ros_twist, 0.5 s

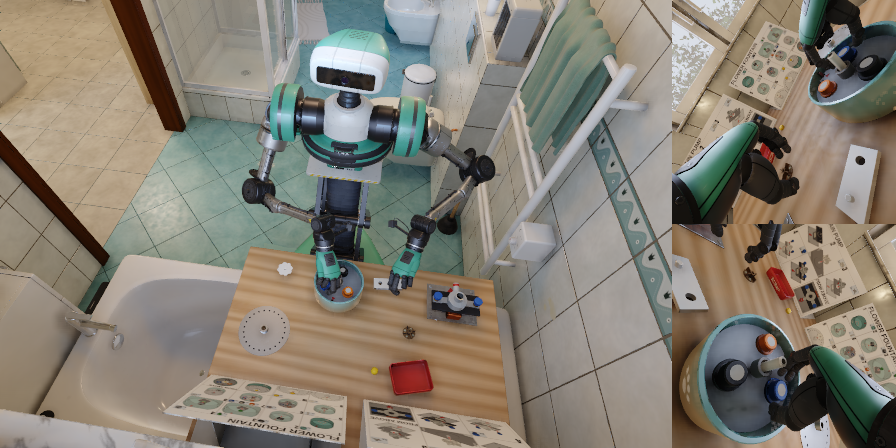R 465 -3 78, 16 -22 -96, 83 55 1, 40, tips 15 19 124, 24 74 125, 7 74 125, -10 40 64, -22 40 56. L 450 241 103, 31 13 -94, -83 52 -21, 36, tips 15 -21 125, 24 -72 126, 6 -72 126, -10 -40 66, -21 -39 60. Base. Camera 1046 75 1220, -59 -6 -81, -14 99 3

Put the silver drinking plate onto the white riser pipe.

right_twist: {linear: {x: 0.044, y: -0.052, z: 0.074}, angular: {x: -0.02, y: 0.00, z: 0.15}}
right_gripper: {position: 0.040}
right_thumb: {thumb_x: 0.000, thumb_y: 0.000, thumb_z: 0.000}
right_index: {index_x: 0.000, index_y: 0.000, index_z: 0.000}
right_middle: {middle_x: 0.000, middle_y: 0.000, middle_z: 0.000}
right_ring: {ring_x: 0.000, ring_y: 0.000, ring_z: 0.000}
right_little: {little_x: 0.002, little_y: 0.000, little_z: 0.005}
left_twist: {linear: {x: 0.000, y: 0.000, z: 0.000}, angular: {x: 0.00, y: 0.00, z: 0.00}}
left_gripper: {position: 0.037}
left_thumb: {thumb_x: 0.000, thumb_y: 0.000, thumb_z: 0.000}
left_index: {index_x: 0.000, index_y: 0.000, index_z: 0.000}
left_middle: {middle_x: 0.000, middle_y: 0.000, middle_z: 0.000}
left_ring: {ring_x: 0.000, ring_y: 0.000, ring_z: 0.000}
left_little: {little_x: 0.000, little_y: 0.000, little_z: 0.000}
cmd_vel: {linear: {x: 0.000, y: 0.000}, angular: {z: 0.000}}
